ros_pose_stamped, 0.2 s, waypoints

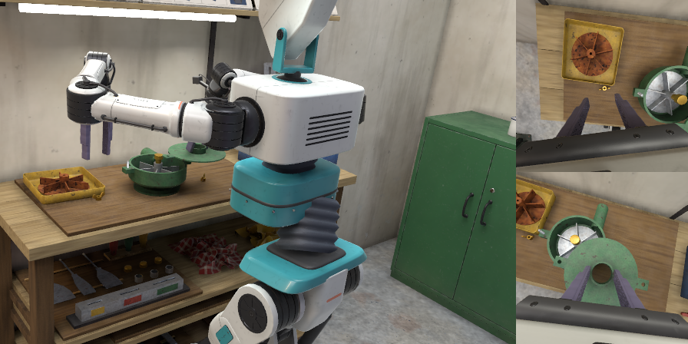R 460 -50 166, 33 1 -94, 4 -100 0, 55. L 545 258 163, 0 0 -100, 17 -99 0, 62. Base. Camera -802 1047 708, 63 -70 -34, -71 -70 12
right_pose: {position: {x: 0.4595, y: -0.0503, z: 0.1662}, orientation: {x: -0.985, y: -0.018, z: -0.169, w: 0.001}}
right_gripper: {position: 0.0553}
left_pose: {position: {x: 0.5454, y: 0.2584, z: 0.1629}, orientation: {x: -0.997, y: -0.083, z: -0.002, w: 0.000}}
left_gripper: {position: 0.0615}
base: {forward: 0.0000, left: 0.0000, turn_left: 0.000}

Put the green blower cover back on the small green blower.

right_pose: {position: {x: 0.4884, y: 0.0343, z: 0.1662}, orientation: {x: -0.984, y: -0.023, z: -0.175, w: 0.006}}
right_gripper: {position: 0.0452}
left_pose: {position: {x: 0.5458, y: 0.2582, z: 0.1627}, orientation: {x: -0.997, y: -0.078, z: -0.001, w: -0.001}}
base: {forward: 0.0003, left: 0.0001, turn_left: 0.000}
